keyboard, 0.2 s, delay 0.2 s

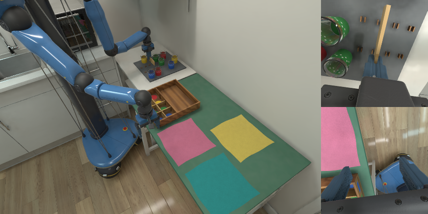R -112 759 580, 0 100 0, -86 0 -51, 94. L -153 824 1410, 1 100 0, -88 1 -48, 4. Base. Camera 920, -5 71 70, 100 7 0

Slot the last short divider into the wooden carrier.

L> d7 r13 s19 q4 x4
